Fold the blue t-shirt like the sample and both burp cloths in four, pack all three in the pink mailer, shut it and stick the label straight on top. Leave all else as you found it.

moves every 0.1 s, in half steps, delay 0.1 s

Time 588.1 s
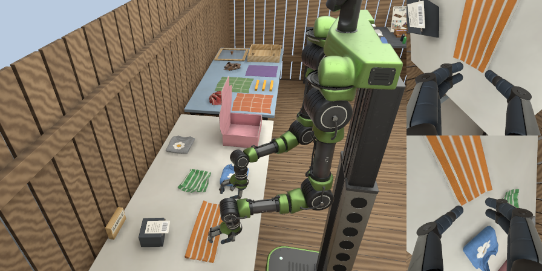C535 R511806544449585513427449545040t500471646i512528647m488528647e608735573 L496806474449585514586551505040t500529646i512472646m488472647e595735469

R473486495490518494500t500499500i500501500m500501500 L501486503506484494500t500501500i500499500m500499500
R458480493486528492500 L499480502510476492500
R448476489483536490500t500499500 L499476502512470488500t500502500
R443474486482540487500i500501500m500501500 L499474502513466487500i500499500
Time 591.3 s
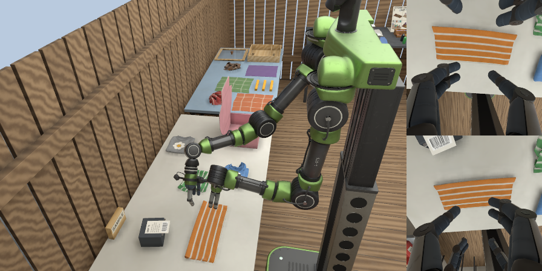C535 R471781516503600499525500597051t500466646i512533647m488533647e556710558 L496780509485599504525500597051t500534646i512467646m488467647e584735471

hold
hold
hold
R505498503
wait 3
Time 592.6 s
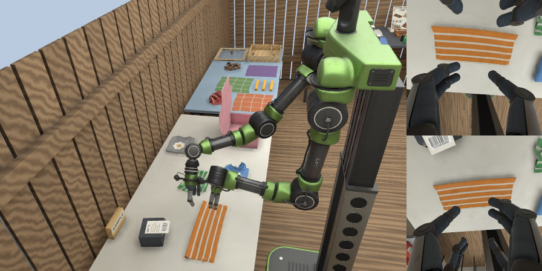C535 R472783516503600499525500597051t500466646i512533647m488533647e556713558 L496783509485599504525500597051t500534646i512467646m488467647e584738471

R502562501e494546499 L502562501e497552501
R502562501e494548499 L503562502e497554501
R502556501e496550500 L504558500e497554501
R503554502e496550500 L504554500e497554501
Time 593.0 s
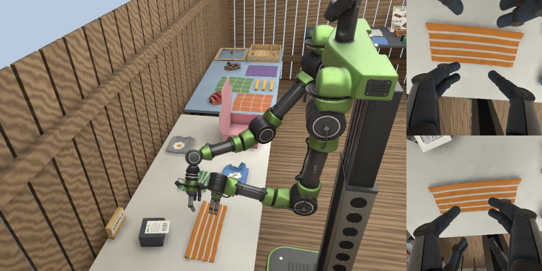C535 R471793516503600499525500597051t500466646i512533647m488533647e556722558 L496793510485599504525500597051t500534646i512467646m488467647e584747471

R503550502e497550501 L503550499e497554501
R503550502e497550501 L502550501e497554501
R504550500e496550500 L502552501e496554500
R504550500e498550499 L502550501e497552501
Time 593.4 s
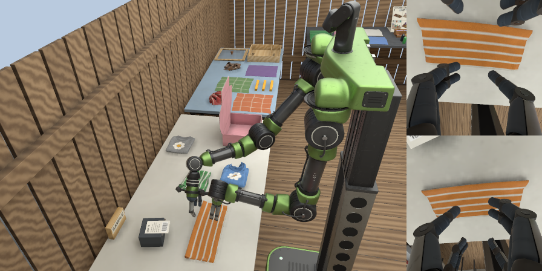C535 R471802516503600499525500597051t500466646i512533647m488533647e556730558 L496802509485599504525500597051t500534646i512467646m488467647e584756471

R503550499e497548498 L502550501e497552501
R502548501e496550500 L502548501e497552501
R502550501e496550500 L503550502e497554501
R503552502e496552500 L503552502e497554501
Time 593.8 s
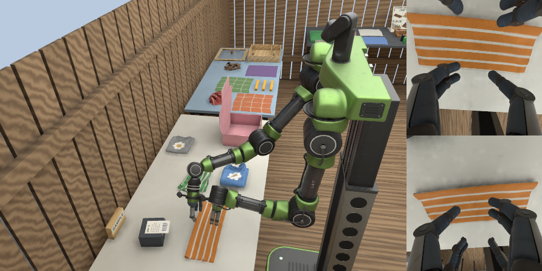C535 R472811516503600499525500597051t500466646i512533647m488533647e556739558 L496810509485599504525500597051t500534646i512467646m488467647e584764471

R503550502e497552501 L503552502e497554501
R503548502e497552501 L502550501e497554501
R502542501e498552499 L502542501e495554501
R502532501e498546499 L503530499e495546501
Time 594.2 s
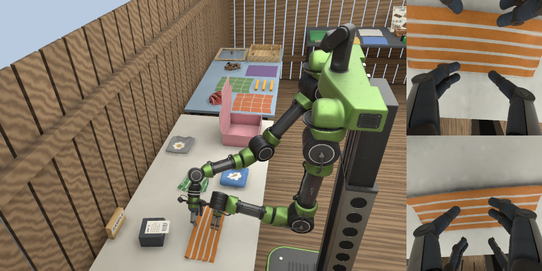C535 R472819516503600499525500597051t500466646i512533647m488533647e556748558 L496819510485599504525500597051t500534646i512467646m488467647e584773471

L503516499
hold
hold
hold
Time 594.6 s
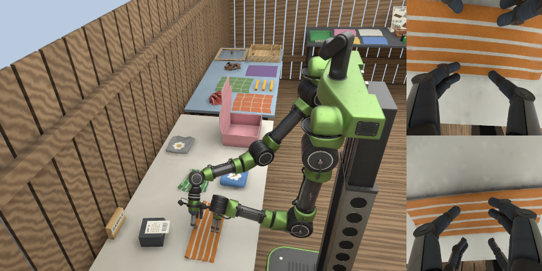C535 R471822516503600499525500597051t500466646i512533647m488533647e556752558 L496822509485599504525500597051t500534646i512467646m488467647e584777471

R502506501 L501508503501500498500
R500514500 L499514502499500497500
R500524500 L496524502499500495500
R500530500 L496530500498500492500
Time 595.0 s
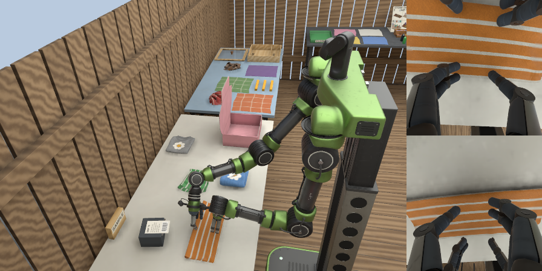C535 R471824516503600499525500597051t500466646i512533647m488533647e555751557 L495824509486599504525499597051t500534646i512467646m488467647e583777471

R503534499 L497534501
R503534499 L500536500499500495500
R503530499 L502532501
R502524501 L502526501
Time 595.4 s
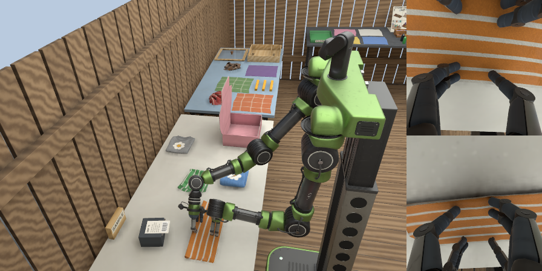C535 R471830515503600499525500597051t500466646i512533647m488533647e553749557 L495830509490599503525499597051t500534646i512467646m488467647e581777471

R503514502
hold
Rt500499500 Lm500499501
Rm500501500
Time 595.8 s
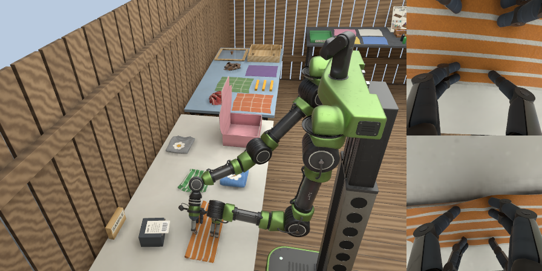C535 R471831515503600499525500597051t500465646i512533646m488533647e552748556 L495831509490599503525500597051t500535646i512467646m488467646e580777471

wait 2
Rt500503500i500498500m500498500 Lt500497499i500502500m500501501
Rt500507498i500495499m500494499 Lt500493498i500505499m500504500
Rt500512498i500491499m500491499 Lt500488498i500508499m500508500
Rt500511498m500491499 Lt500490498i500507499m500508500
Rt500508499i500493500m500493499 Lt500492498i500507499m500509499
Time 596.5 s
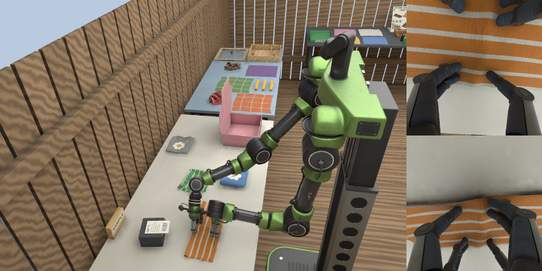C535 R471831516503600499525500597037t500474644i512528645m488528646e552748556 L495831509490599502525500597038t500526644i512472646m488469645e580777471

Ri500495500m500495500 Lt500496500m500508500
Rt500501500 Li500503500m500505500
Rt500498501i500499501m500500501 Lt500502501i500500501m500502501
Rt500497502i500501501m500501501 Lt500506502i500497502m500499502
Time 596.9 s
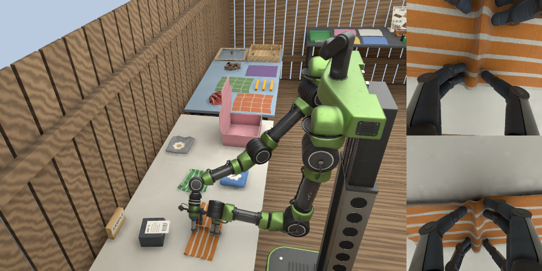C535 R471831516503600500525500597028t500479643i512524645m488523645e552748556 L495831509490599503525500597027t500521643i512477645m488476644e580777471

Rt500496502m500502501 Lt500506502
Rt500498501i500500501m500500501 Lt500502502i500501501m500500503
Rt500503500i500498500m500497500 Lt500498500i500503499m500499501
Rt500508498i500494499m500494499 Lt500490497i500509497m500505499
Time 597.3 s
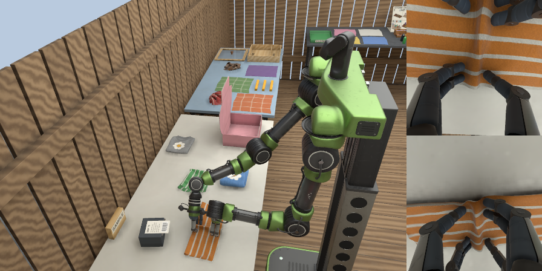C535 R471831516503600499525500597030t500477645i512524646m488523646e552748557 L495831509490599503525500597032t500525645i512476647m488476646e580777471

Rt500510497i500492499m500492498 Lt500484495i500512497m500510498
Rt500510497i500492499m500491498 Lt500485495i500511497m500511498
Rt500508498i500493499m500492498 Lt500488495i500510497m500511498
Rt500506499i500494499m500494499 Lt500494498i500507498m500507499
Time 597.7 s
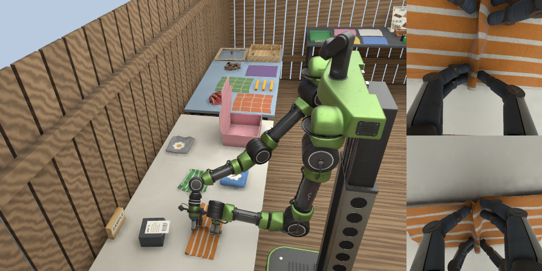C535 R471832516503600499525500597014t500486642i512517644m488516645e552748557 L495831509490599503525500597009t500511641i512486644m488483643e580777471

Rt500503500 Lt500499501i500504500m500503501
Rt500503500i500497500m500496500 Lt500499502m500502501
Ri500497500 Lt500498501i500504500
Rt500504499i500496500m500496499 Lt500495499i500507498m500505499
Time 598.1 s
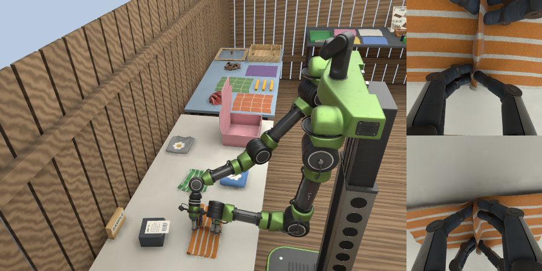C535 R471832516503600499525500597003t500491642i512512644m488511644e552748557 L495831510490599503525499597002t500507641i512488645m488488644e580777471

Rt500507498i500493499m500493498 Lt500494498i500509497m500506499
Rt500509496i500491497m500491497 Lt500492497i500510496m500508498
Rt500513494i500488496m500488496 Lt500490495i500512495m500509497
Rt500514493i500487495m500487495 Lt500487494i500514494m500511496
Rt500515492i500486494m500486494 Lt500486492i500516493m500512495
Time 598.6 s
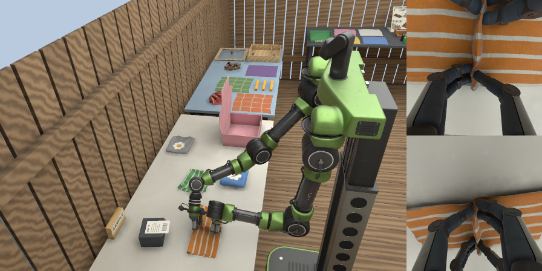C535 R471832516503600499525500597000t500493642i512510644m488509644e552748557 L495831510490599503525499597000t500506641i512489645m488490644e580777471

Rt500516492m500486494 Lt500485492m500513495
Ri500486494
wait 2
R503492499i500485494 L504494500
R503482499 L504482500
R502466501m500485494 L504466500
R502452501 L503452499501500503500i500516493
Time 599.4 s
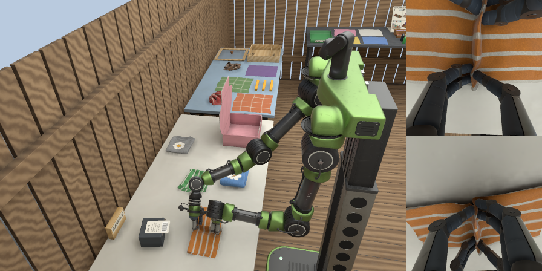C535 R471830515503600499525500597000t500493642i512510645m488509645e553749557 L495829510490599503525499597000t500506641i512489645m488490644e580777471

R503444502t500516491 L503444499
R503440499 L504442498501500505500
R501440498m500486493 L504442498
R501440498 L502442497501500505500
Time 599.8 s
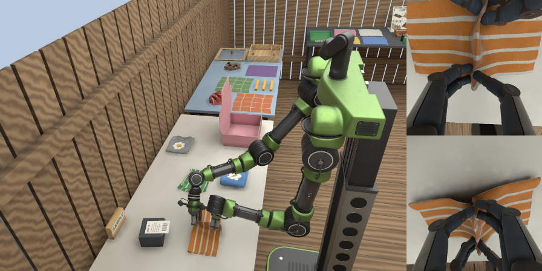C535 R471820515503600499525500597000t500493642i512510645m488508645e556752557 L495820509488599504525499597000t500506641i512489645m488490644e581777471

R499440497 L502442497501500505500
R500440496 L500442496501500505500
R501440494 L501442494501500505500
R500442493 L501442494501500505500
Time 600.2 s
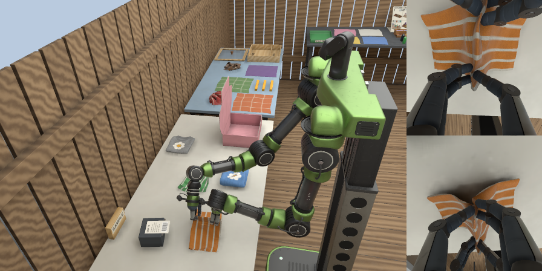C535 R471811514503600499525500597000t500493642i512510645m488508645e556752557 L495811508485599505525499597000t500506641i512489645m488490644e581777471

R500444493 L502442492501500505500
R500444493 L501444491500500507500
R499444490 L500446488500500507500
R498446485 L499446486502500508500
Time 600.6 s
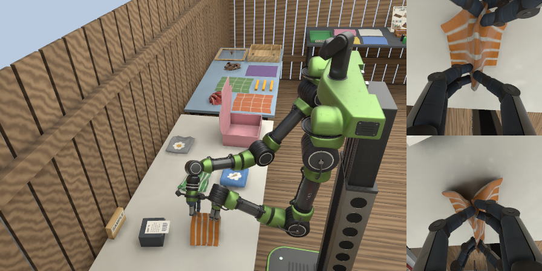C535 R470802513503600499525500597000t500494641i512508644m488508644e556751556 L494801507481598505525500597000t500506641i512489645m488490644e580777471

R496448479 L498448480502500508500
R496448476 L497448475502500508500
R494448471 L496450472502500508500
R494450471i500487494 L495450469502500508500
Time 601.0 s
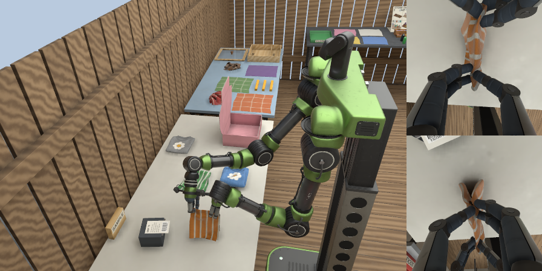C535 R470793509503600499525500597000t500494641i512508644m488508644e553749554 L493793503476597507525499597000t500506641i512489645m488490644e579777471

R495458474 L496458472
R496466479 L497468477501500505500
R498480487 L498480487
Li500516493
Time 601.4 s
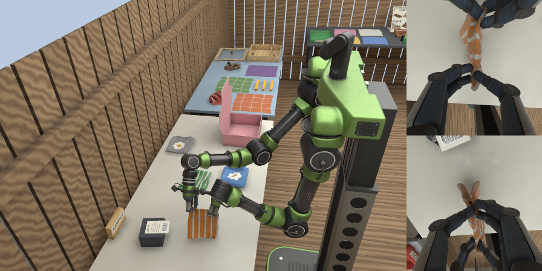C535 R469787505503600499525500597000t500494641i512508644m488508644e551746552 L492787499473596508525499597000t500506641i512489645m488490644e578776470

hold
hold
hold
L504498500
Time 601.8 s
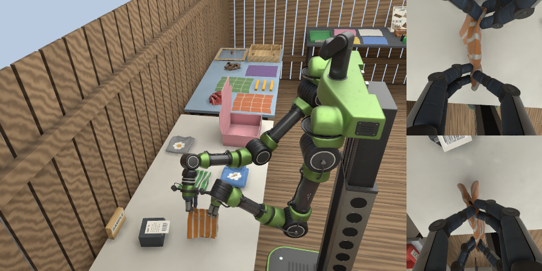C535 R468787505503600499525500597000t500494641i512508644m488508644e551745552 L492787498473596508525499597000t500506641i512490645m488490644e577776470

hold
hold
hold
hold
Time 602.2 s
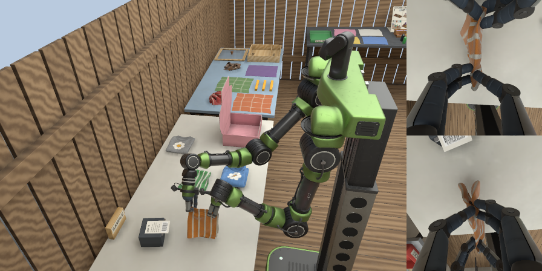C535 R468787505503600499525500597000t500494641i512508644m488508644e551745552 L492787498473596508525499597000t500506641i512490645m488490644e578776470

hold
hold
hold
hold
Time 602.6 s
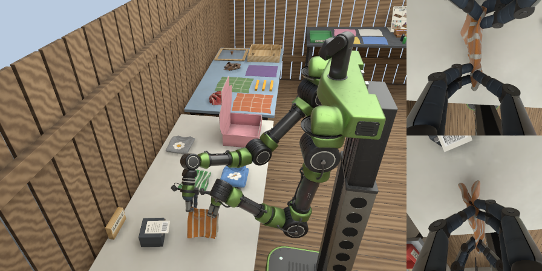C535 R468787505503600499525500597000t500494641i512508644m488508644e551745552 L492787498473596508525499597000t500506641i512490645m488490644e578776470

hold
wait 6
R504506505499500502500 L503506507496500500500
R505514510495500504500 L505514510493500500500
R507524519489500507500 L507524519488498500500
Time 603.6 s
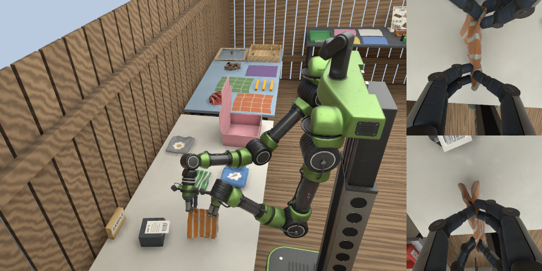C535 R468787505503600499525500597000t500494641i512508644m488508644e551746552 L492787498473596507525500597000t500506641i512490645m488490644e578776470

R509528524486500508500 L510528525484498500500
R512528531485500510500 L511528532484498500500
R511524535486500508500 L511522535484498500500
R511518540487500506500 L511516540487498499500
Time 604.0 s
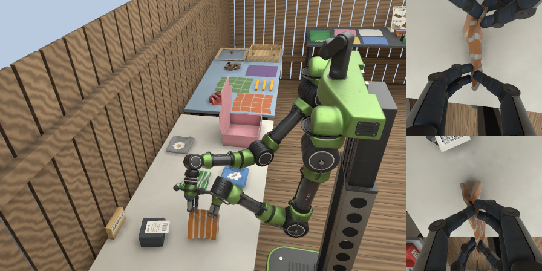C535 R469792509498600492524509597000t500494641i512508644m488508644e557753557 L493792502474597498524508597000t500506641i512490645m488490644e579777471

R513514543488500504500 L513512543488498500500
R514510546489500503500 L514510546488498500500
R516508547491500504500 L516508547488500500500
R515508549491500504500 L516508547489500498500
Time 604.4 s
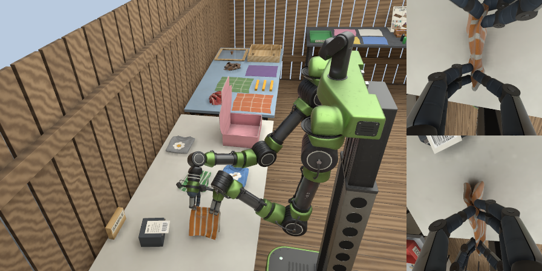C535 R471795515496599485524516596000t500494641i512508644m488507644e561757562 L495795509474596491523515596000t500506641i512490645m488490644e579776473

R516510547491500504500 L516510547491500499500
R514514546490500501500 L514512546491498499500
R513516543490500501500 L515516544491498499500
R512520542492500502500 L513518543491498499500
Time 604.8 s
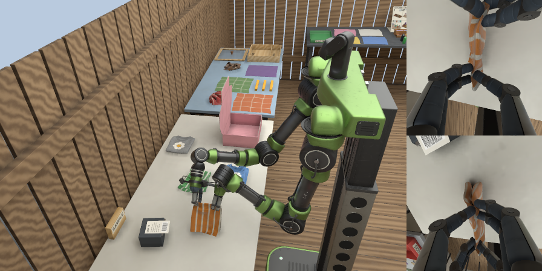C535 R473797523495598479524521595000t500494641i512508644m488507644e565761567 L497797517475596485522521595000t500506641i512490645m488490644e577776475

R511522540492500502500 L514520539489498498500
R511520532492500502500 L511518532
R508514526 L510516525494500499500
R507508516 L507510516
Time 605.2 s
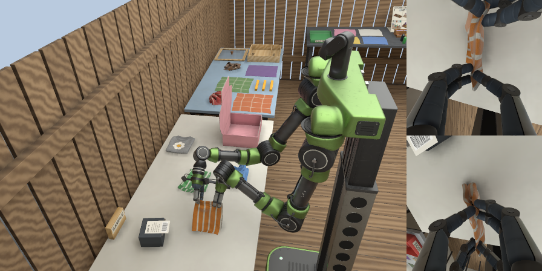C535 R475800529494596474523526594000t500494641i512508644m488507644e568763570 L498800523476595479521526594000t500506641i512490645m488490644e576776477

R503504507499500502500
hold
hold
R502498501
